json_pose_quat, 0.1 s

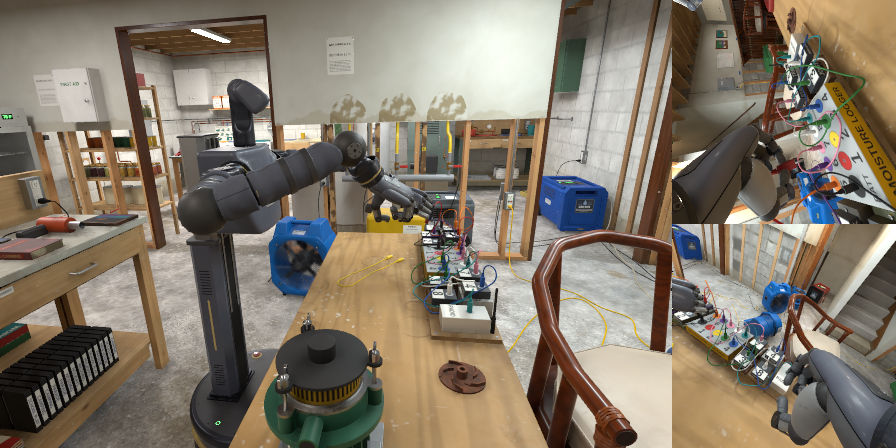R 540 -330 272, -4 27 -96, 99 17 0, 7, tips 17 31 106, 18 63 108, 7 43 74, -10 40 66, -22 39 60. L 658 30 179, 74 31 -60, -39 92 -2, 1, tips 17 -35 106, 19 -56 108, 7 -45 63, -10 -43 56, -22 -42 51. Base. Camera 549 -1171 532, -16 94 -30, 99 16 -3
{"right": {"position": [0.540, -0.330, 0.272], "rotation": [0.104, -0.638, -0.758, -0.090], "gripper": 0.007, "thumb": [0.017, 0.031, 0.106], "index": [0.018, 0.063, 0.108], "middle": [0.007, 0.043, 0.074], "ring": [-0.010, 0.040, 0.066], "little": [-0.022, 0.039, 0.060]}, "left": {"position": [0.658, 0.030, 0.179], "rotation": [0.440, -0.184, 0.875, 0.082], "gripper": 0.001, "thumb": [0.017, -0.035, 0.106], "index": [0.019, -0.056, 0.108], "middle": [0.007, -0.045, 0.063], "ring": [-0.010, -0.043, 0.056], "little": [-0.022, -0.042, 0.051]}, "base": [0.000, 0.000, 0.000]}

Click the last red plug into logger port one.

{"right": {"gripper": 0.008, "thumb": [0.018, 0.031, 0.106], "ring": [-0.010, 0.040, 0.065], "little": [-0.021, 0.039, 0.060]}, "left": {"position": [0.685, 0.040, 0.161], "rotation": [0.540, -0.162, 0.821, 0.092], "gripper": 0.000, "thumb": [0.019, -0.045, 0.101], "index": [0.021, -0.046, 0.102], "little": [-0.021, -0.042, 0.051]}}
